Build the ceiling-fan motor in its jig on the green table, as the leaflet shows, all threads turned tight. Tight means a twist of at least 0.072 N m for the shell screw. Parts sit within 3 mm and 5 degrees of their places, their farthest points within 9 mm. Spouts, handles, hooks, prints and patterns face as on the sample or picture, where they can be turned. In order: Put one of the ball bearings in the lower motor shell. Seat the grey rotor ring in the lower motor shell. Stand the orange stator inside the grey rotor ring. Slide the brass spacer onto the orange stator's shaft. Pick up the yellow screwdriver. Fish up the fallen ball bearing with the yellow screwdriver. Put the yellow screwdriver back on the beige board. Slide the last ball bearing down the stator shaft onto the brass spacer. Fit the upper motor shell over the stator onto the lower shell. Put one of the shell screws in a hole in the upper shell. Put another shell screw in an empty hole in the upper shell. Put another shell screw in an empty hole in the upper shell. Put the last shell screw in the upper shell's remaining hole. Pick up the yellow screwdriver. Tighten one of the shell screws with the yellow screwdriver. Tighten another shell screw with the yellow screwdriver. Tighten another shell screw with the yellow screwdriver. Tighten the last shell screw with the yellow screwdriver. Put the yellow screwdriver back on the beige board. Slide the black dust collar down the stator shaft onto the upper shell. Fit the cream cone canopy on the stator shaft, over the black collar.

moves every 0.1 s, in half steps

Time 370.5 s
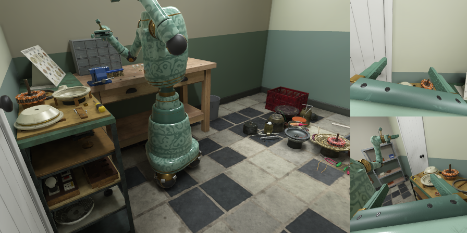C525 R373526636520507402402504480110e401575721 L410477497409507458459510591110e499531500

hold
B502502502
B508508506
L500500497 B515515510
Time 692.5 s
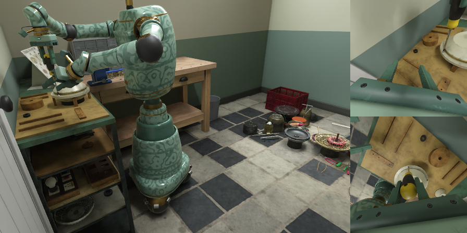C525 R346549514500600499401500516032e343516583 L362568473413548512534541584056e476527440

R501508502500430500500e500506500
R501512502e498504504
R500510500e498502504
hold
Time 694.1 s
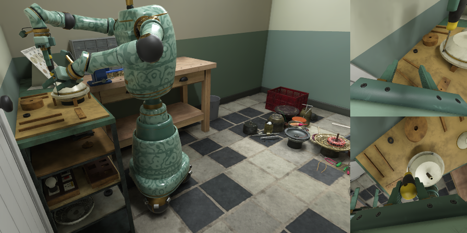C525 R346550513500600500485500599032e343500586 L363568474413548512534541584056e476526440

R498508501501620502500
R498508501503620500500
R498508501503622500500
R500508503503620500500
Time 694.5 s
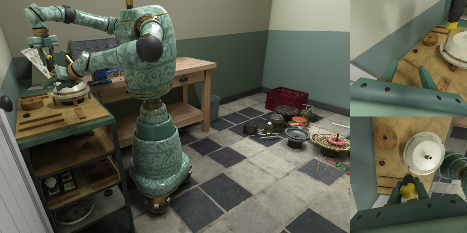C525 R346550513500600501567499574032e346492586 L363568473413548512534541584056e476526440

R500508503503620500500e520460496
R500508503503620500500e520464493
R498508501503620500500e512484492
R500508503503620500500e503498497
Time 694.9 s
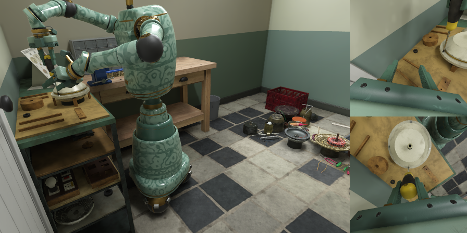C525 R346550513501600501600499495032e349485585 L363568473413548512534541584056e476527440

R498508504502620499500e499502498
R498508504502620499500e497504500
R500508503502620499500e497504500
R500508503503622500500e500500503
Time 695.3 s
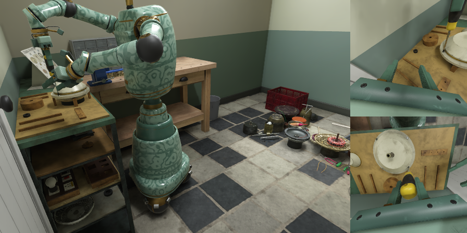C525 R346550514502600500568499427032e349485585 L363568473413548512534541584056e476526440

R500506503502612499500e499502498
R500498503502570499500
R500490503502518499500e497504500
R501488502501458502500e487524503
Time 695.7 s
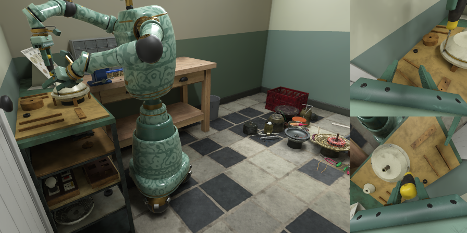C525 R345550514503600501513500401032e349485586 L362568473413548512534541584056e476527440

R501494502500410500500e482540500
R501500502500390500500
R500500500500386500500
R503498500500384500500
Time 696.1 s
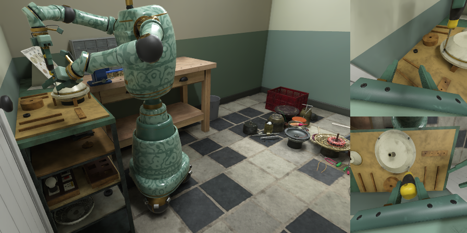C525 R346549514502600501571500429032e345494586 L362568473413548512534541584056e476526440

R503498500500386500500
R501500502500384500500
R501500502502384499500
R501500502502384499500
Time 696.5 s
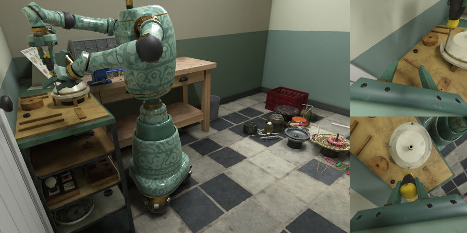C525 R346549514501600502598499520032e343502585 L362568473413548512534541584056e476526440

R503500500500384500500
R503498500500384500500
R501498502500386500500
R501498502499384498500
